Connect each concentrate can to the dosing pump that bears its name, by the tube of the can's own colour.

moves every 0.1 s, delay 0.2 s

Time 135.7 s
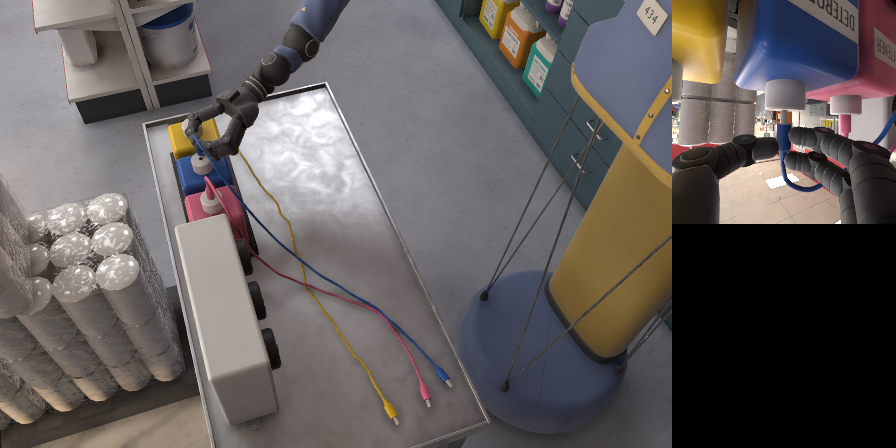C554 R424766498435526429573498432007t500483658i515514661m485511660e541676621

R502514500t500524484i500477487
R502516501
R503518501
R503519501
R504520502
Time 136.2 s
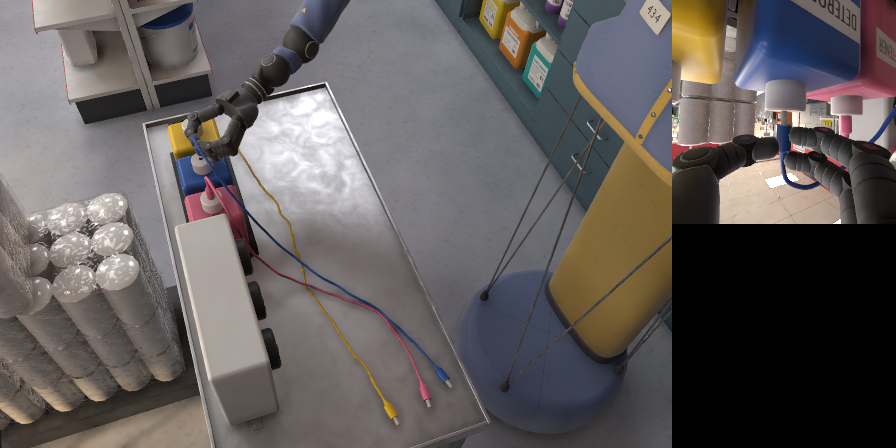C554 R424767498435526429573498432007t500483659i515514661m485511660e540677620

R504522503
R501499500500500500500
hold
hold
hold
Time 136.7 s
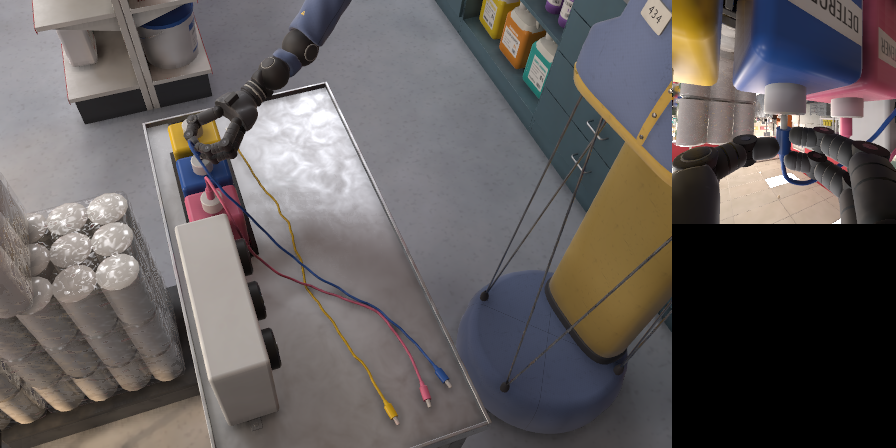C554 R424767497435526429573498432007t500483659i515514661m485511660e540677620

hold
hold
R502498500
R501495500
R501491500
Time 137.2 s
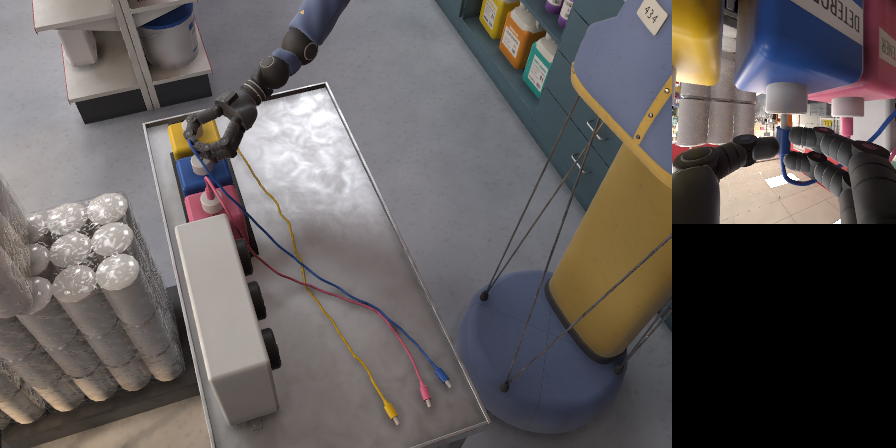C554 R424767497435525429573498432006t500483659i515514661m485511660e540677620

R502486499t500522485i500479488m500482489
R503485499t500519488i500482490m500484491
R502486499m500485491
R501489499
R501492499
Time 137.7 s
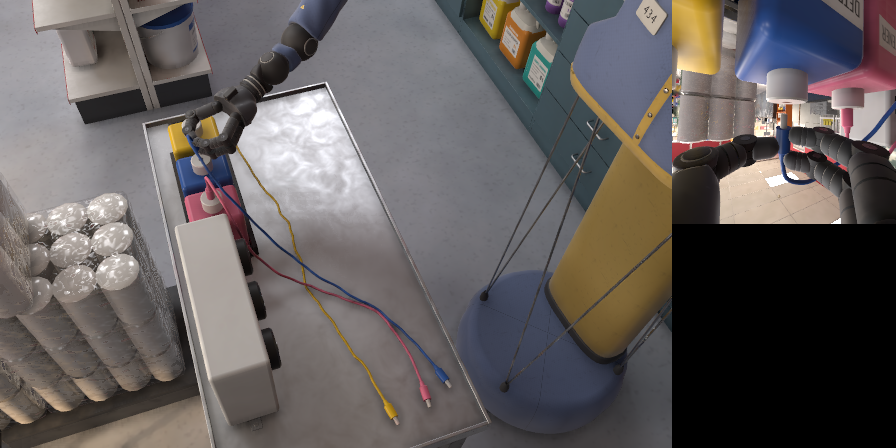C554 R424763497434525429573498432007t500483659i515514661m485511661e541674623

R501495499
hold
hold
hold
hold
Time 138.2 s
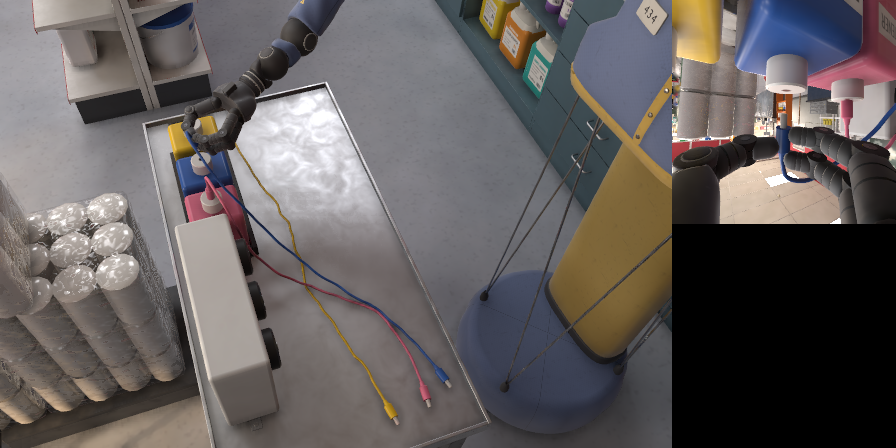C554 R424760497435525429573498432007t500483659i515514661m485511661e542673623

hold
hold
hold
hold
hold
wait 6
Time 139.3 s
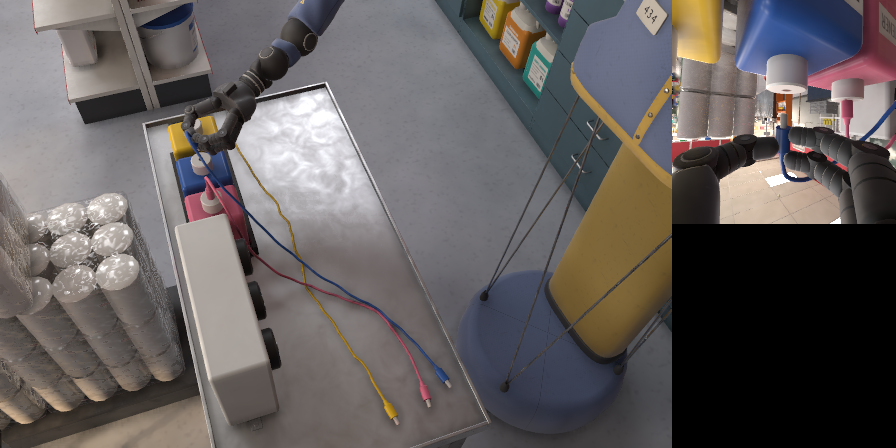C554 R424760497435525429573498432007t500483659i515514661m485511661e542673623

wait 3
R501499500499500501500
R502501500497500502500
R503503500496500504500
R503503500495500504500
R502504500495500504500e496513491
R502503500495500505500
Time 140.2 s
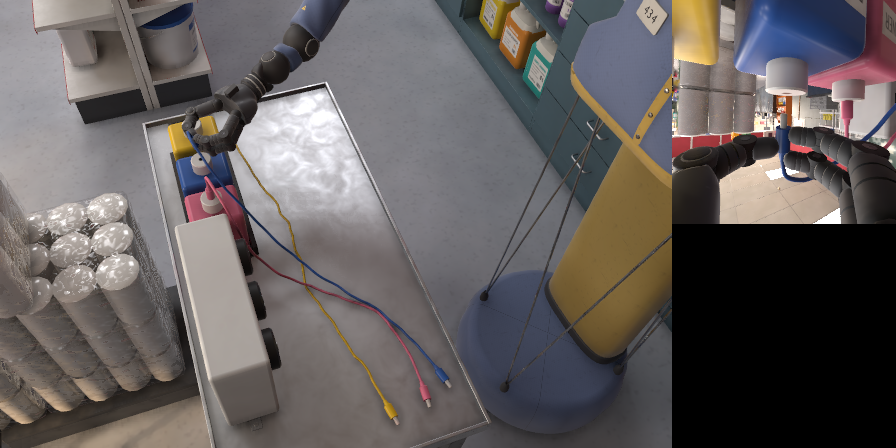C554 R424762497434519427574498432007t500483659i515514661m485511661e542677622

R503504500495500505500m500484490
R502504500494501505500t500519488m500485491
R503504499494501505500
R503504500495500505500t500521487i500481490m500483490
R502503501496500504500t500519488i500482491m500484491
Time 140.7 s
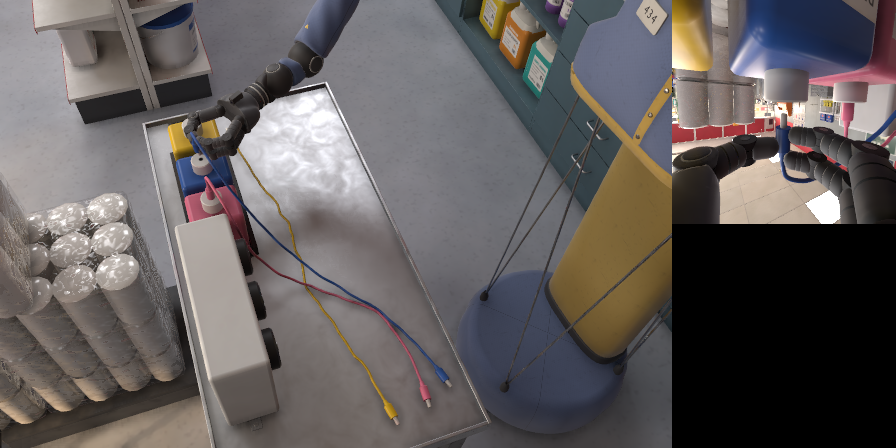C554 R424764497433506426574497432007t500483659i515514661m485511661e541684618

R501502500497500503500m500485491
R502502499t500521486i500481489m500483489
R502502499t500523484i500479487m500481488
R501502500t500525482i500478486m500480486
R501502500i500477486
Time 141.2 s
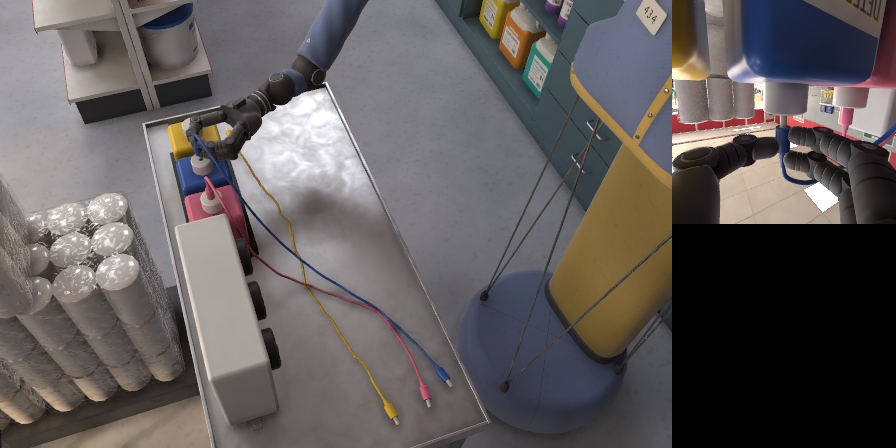C554 R425766497433501426574498433007t500483660i515514661m485511661e541689615

R501502499
R501503499
R501503500
R501504500
R501505500
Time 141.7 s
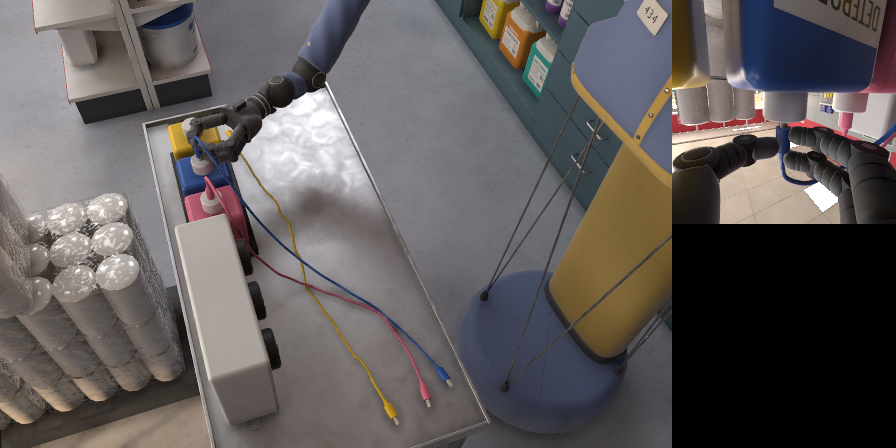C554 R425768497433500426574498433006t500483660i515514661m485511661e540691614

R501498500500500500500
hold
hold
hold
R501496499
